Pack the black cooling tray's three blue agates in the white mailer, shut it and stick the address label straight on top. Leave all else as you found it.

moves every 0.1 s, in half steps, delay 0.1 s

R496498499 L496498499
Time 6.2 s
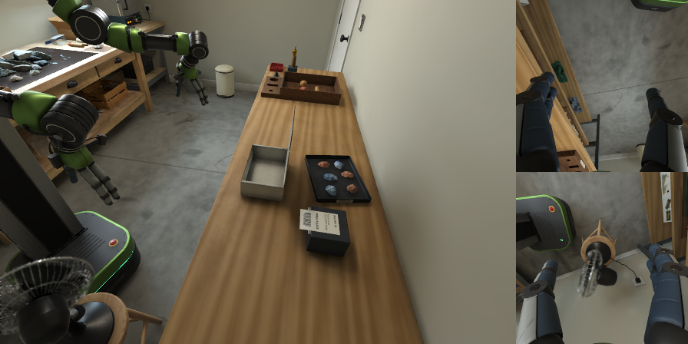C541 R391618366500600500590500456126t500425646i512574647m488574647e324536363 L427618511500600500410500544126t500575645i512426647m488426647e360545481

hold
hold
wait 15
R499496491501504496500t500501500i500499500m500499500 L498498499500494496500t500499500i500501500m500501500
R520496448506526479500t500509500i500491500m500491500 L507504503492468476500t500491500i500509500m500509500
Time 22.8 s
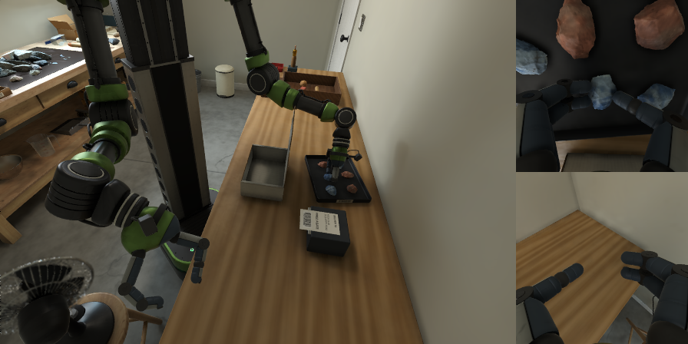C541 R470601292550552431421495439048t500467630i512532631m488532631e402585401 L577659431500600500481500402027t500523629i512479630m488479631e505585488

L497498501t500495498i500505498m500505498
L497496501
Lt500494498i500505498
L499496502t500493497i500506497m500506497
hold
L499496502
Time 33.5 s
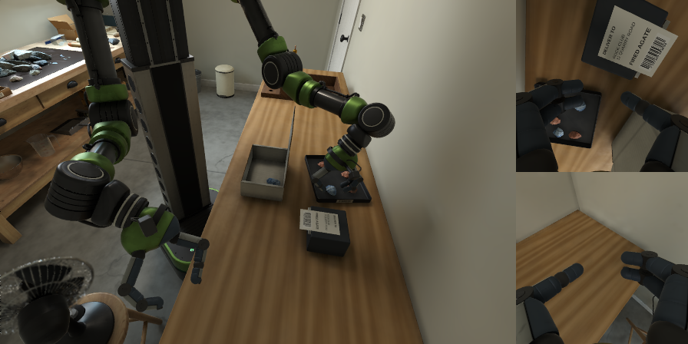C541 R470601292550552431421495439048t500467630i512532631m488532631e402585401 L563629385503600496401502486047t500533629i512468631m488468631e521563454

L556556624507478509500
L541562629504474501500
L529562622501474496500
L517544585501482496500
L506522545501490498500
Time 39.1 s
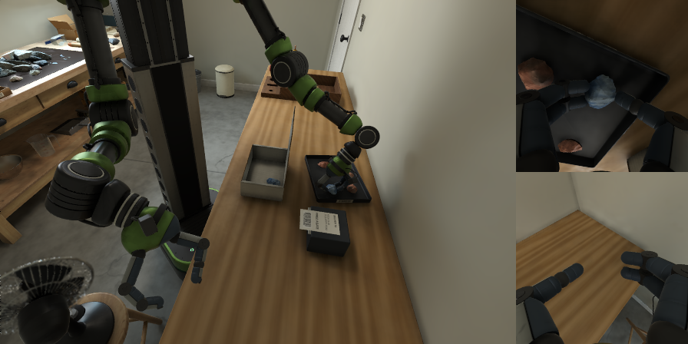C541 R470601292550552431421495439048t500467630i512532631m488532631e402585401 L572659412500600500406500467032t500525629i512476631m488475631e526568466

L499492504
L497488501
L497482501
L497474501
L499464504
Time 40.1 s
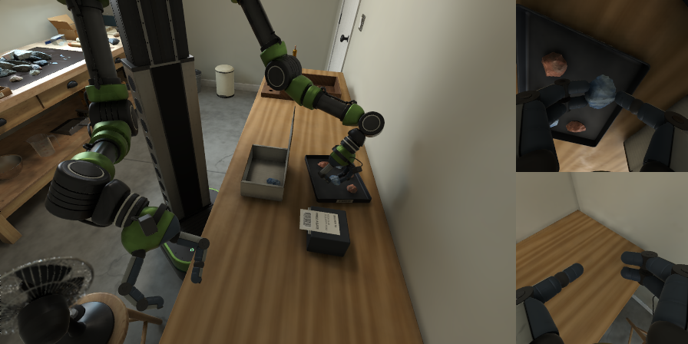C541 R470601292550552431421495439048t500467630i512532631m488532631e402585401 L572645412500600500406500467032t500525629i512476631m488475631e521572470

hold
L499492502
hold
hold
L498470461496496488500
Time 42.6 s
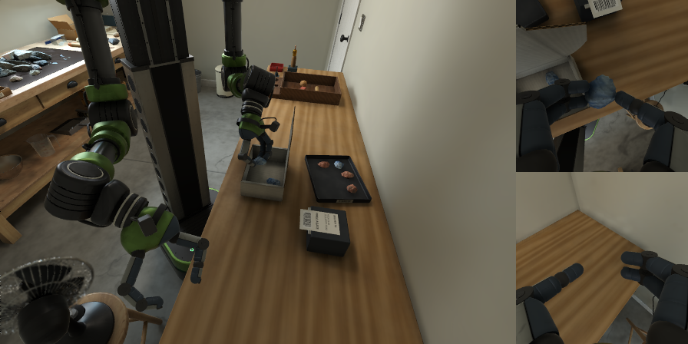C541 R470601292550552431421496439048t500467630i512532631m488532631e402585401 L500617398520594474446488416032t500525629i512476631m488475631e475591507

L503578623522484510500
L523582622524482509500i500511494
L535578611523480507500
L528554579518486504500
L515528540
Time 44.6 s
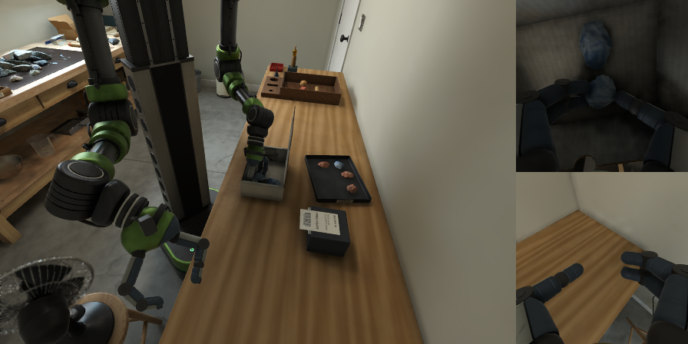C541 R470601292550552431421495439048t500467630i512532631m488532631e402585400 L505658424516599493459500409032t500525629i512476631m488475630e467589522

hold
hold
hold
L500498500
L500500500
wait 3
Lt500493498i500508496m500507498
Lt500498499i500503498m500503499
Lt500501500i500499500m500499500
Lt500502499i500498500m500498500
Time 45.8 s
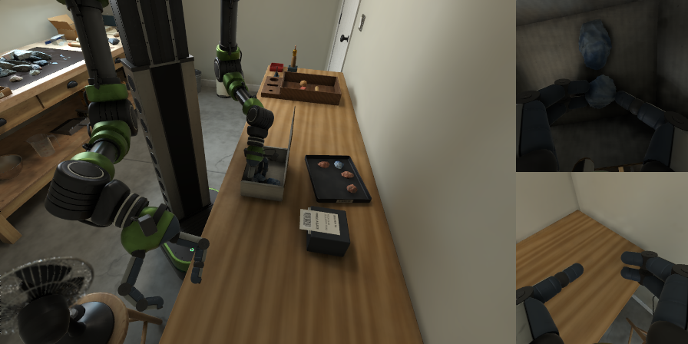C541 R470601292550552431421495439048t500467630i512532631m488532631e402585400 L505659424516599493459500409033t500526629i512476631m488475631e468589522

Lt500503499i500496500m500497500
Lt500504500i500495500m500496500
Lt500505501i500494500m500495500
hold
hold
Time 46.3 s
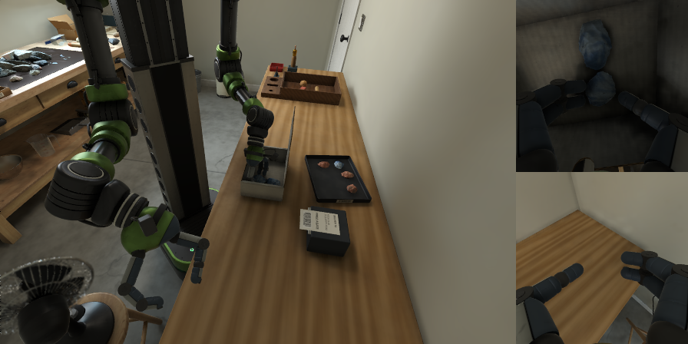C541 R470601292550552431421495439048t500467630i512532631m488532631e402585400 L505659424516599493459500409044t500531629i512470631m488470631e468589522

hold
Lt500501500
hold
L499490502
L499446502
L500396500
L497362497496500499500
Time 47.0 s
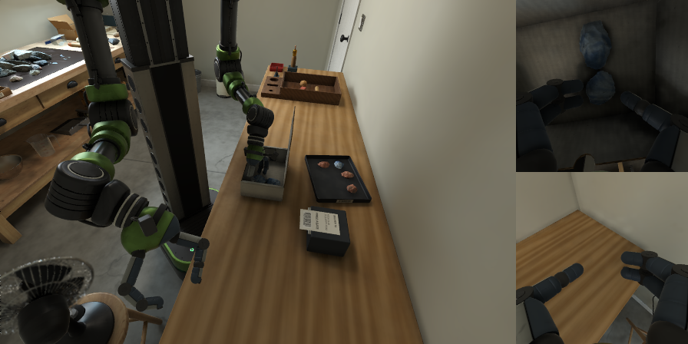C541 R470601292550552431421495439048t500467630i512532631m488532631e402585400 L505654424516599493459500409048t500533630i512468631m488468631e467589522

L492350488491500496500
L486352474483502494500
L483354459475502493500
L490358453469498492500
L501358451464492493500
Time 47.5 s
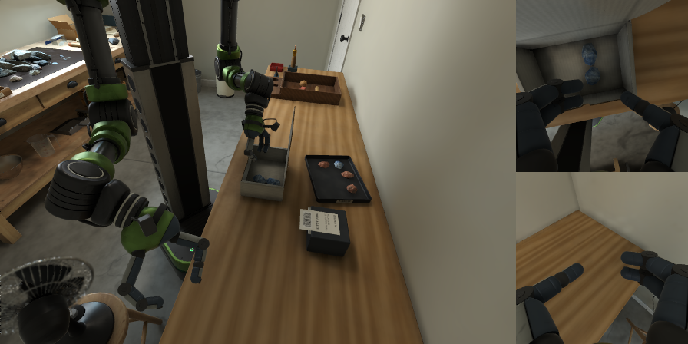C541 R470601292550552431421495439048t500467630i512532631m488532631e402585400 L503625420519597484458493410048t500533630i512468631m488468631e468589523

L521358455463484495500
L541362460463478497500
L565372469465468497500
L586384477466462500500
L609402490471454504500
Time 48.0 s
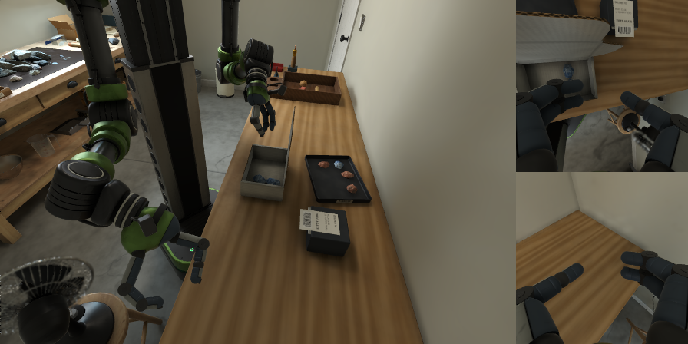C541 R470601292550552431421495439048t500467630i512532631m488532631e402585400 L510593409527588461471468410048t500533630i512468631m488468631e470590515

L625424502474450507500
L637450515479446509500
L644476526485446511500
L644504537491446514500
L641528545496448516500
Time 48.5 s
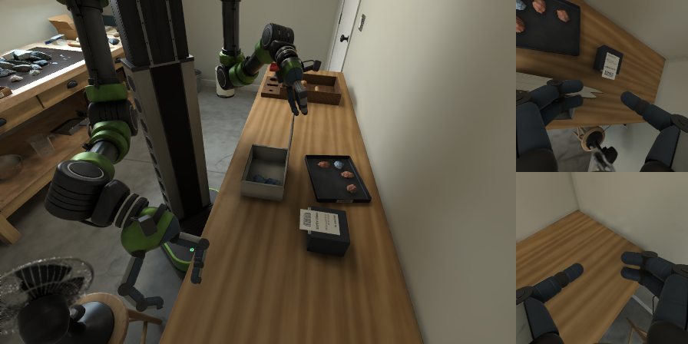C541 R470601292550552431421495439048t500467630i512532631m488532631e402585400 L539580410537583459508453412048t500533630i512468631m488468631e475591504

L634550553500452517500
L626566558504454518500
L615582565507458522500
L605592567511460523500
L594604569512464524500
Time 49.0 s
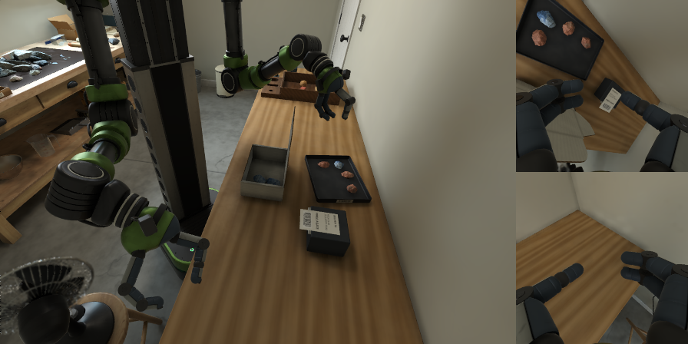C541 R470601292550552431421495439048t500467630i512532631m488532631e402585401 L567592422536589472544457421048t500533630i512468631m488468631e481591499

L583610570512468526500
L571618572514470526500
L563620571513472528500
L554626572515474529500
L548628571516476532500
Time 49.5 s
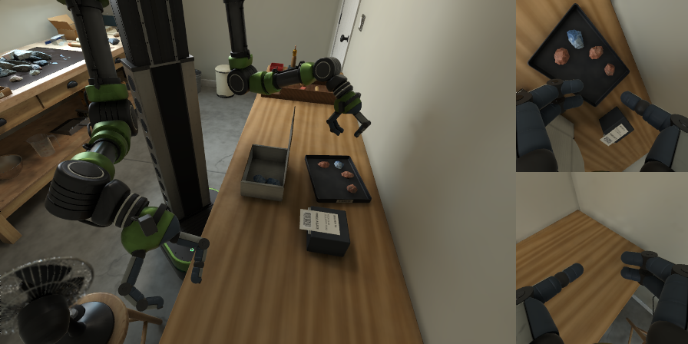C541 R470601292550552431421495439048t500467630i512532631m488532631e402585401 L582614436523596486567474430048t500533630i512468631m488468631e486590497

L540630571516478532500
L531624565516480532500
L518586548511486523500
L507542526
L501510509
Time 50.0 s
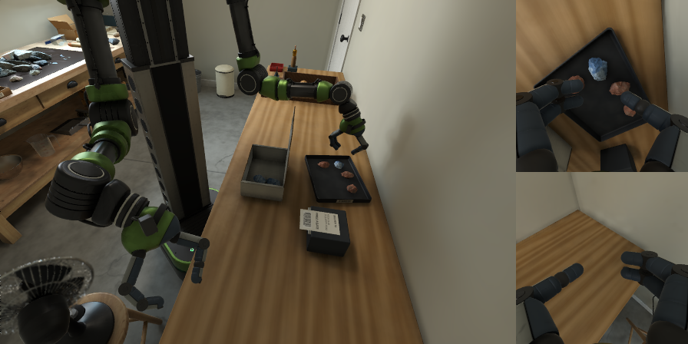C541 R470601292550552431421495439048t500467630i512532631m488532631e402585401 L591642450500600499581499441048t500533630i512468631m488468631e496588495

hold
hold
hold
hold
L500526500500508500500
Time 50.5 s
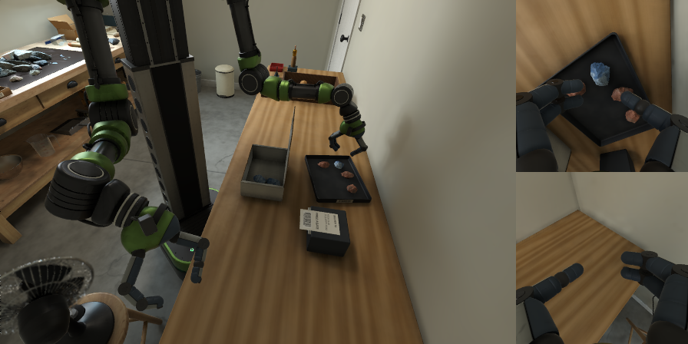C541 R470601292550552431421495439048t500467630i512532631m488532631e402585401 L590642451500600500581500441048t500533630i512468631m488468631e496588495

L498554499500514500500
L497570501500514500500
L497568501501510498500
L500556500501506498500
L498546499
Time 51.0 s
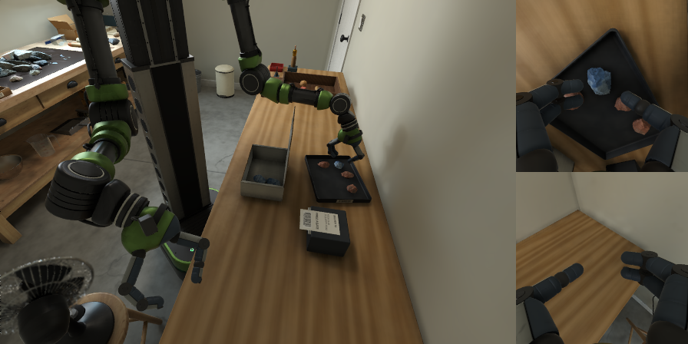C541 R470601292550552431421495439048t500467630i512532631m488532631e402585401 L591653451500600500576500436048t500533630i512468631m488468631e497588495

L498532499
L497522501
L499512502
hold
hold
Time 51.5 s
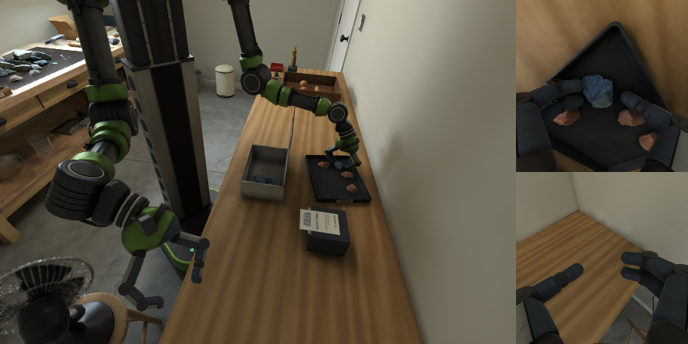C541 R470601292550552431421495439048t500467630i512532631m488532631e402585401 L591660450500600500576500434047t500533629i512468631m488468631e498588494

hold
L497498501t500495500i500505500m500505500
L497496501
Lt500495500i500505500m500505500
Lt500495500i500505500m500505500
L499498502t500495500i500505500m500505500
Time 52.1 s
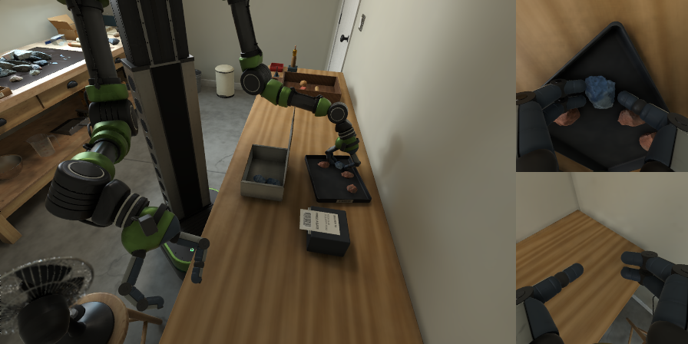C541 R470601292550552431421495439048t500467630i512532631m488532631e402585401 L590660450500600500576500435039t500529629i512472631m488472631e498588494

Lt500495500i500505500m500505500
L499498502t500499500i500501500m500505500
Lt500501500m500505500
L499498502m500505500
Lt500496498i500503499m500501499
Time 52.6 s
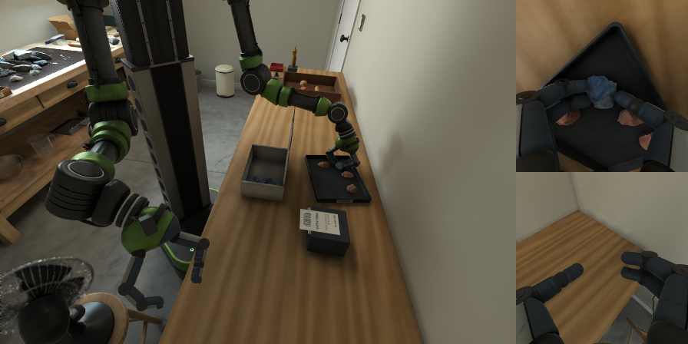C541 R470601292550552431421495439048t500467630i512532631m488532631e402585401 L591660450500600500576500435031t500526630i512475631m488479631e498588494

Lt500494498i500504499m500501499
L499496502i500503499
hold
Lt500495498i500504498m500503498
Lt500495498i500506498
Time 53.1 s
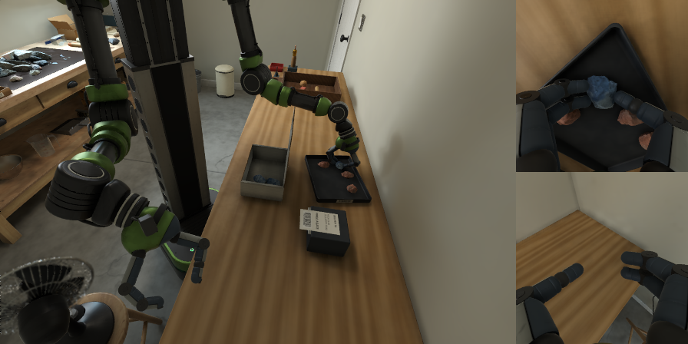C541 R470601292550552431421495439048t500467630i512532631m488532631e402585401 L591659451500600501576500435030t500524629i512475631m488479631e498588494

L497496501t500494498m500504498
Li500507497
Lt500493497m500505498
hold
L500496500t500492497i500508497m500506498
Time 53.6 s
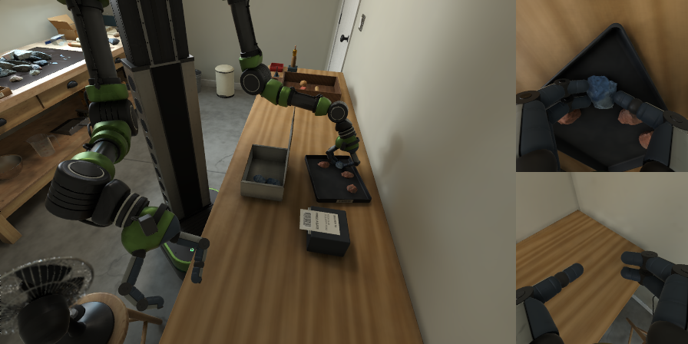C541 R470601292550552431421495439048t500467630i512532631m488532631e402585401 L590659451500600500576500435029t500524629i512475631m488479631e498588494

Li500508496m500506497
Lt500492496i500509496m500507497
L499496502t500491496
Li500510496m500508497
Lt500491496i500510495m500508496
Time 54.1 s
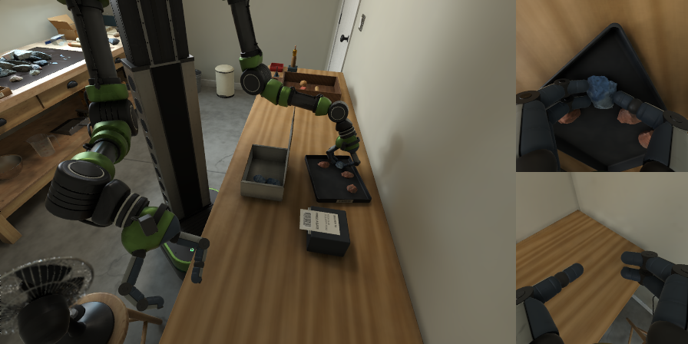C541 R470601292550552431421495439048t500467630i512532631m488532631e402585401 L591659450500600500576500435029t500523629i512475631m488479631e498588494

hold
L497496501t500490496i500511495
hold
L497494501m500509496
L499494502
L499490502
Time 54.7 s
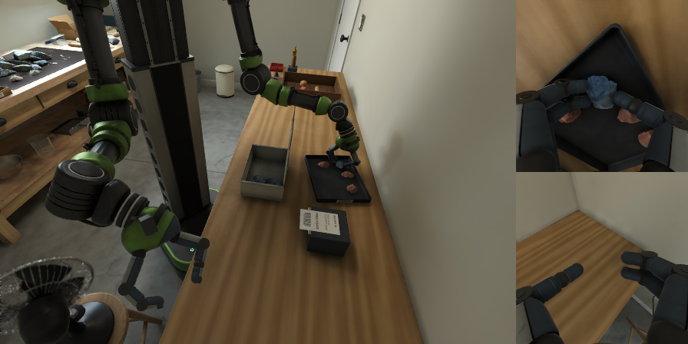C541 R470601292550552431421495439048t500467630i512532631m488532631e402585401 L590658450500600500576500435029t500523629i512475631m488479631e498588494

L499484502
L497474501
L497464501
L500452500
L500444500
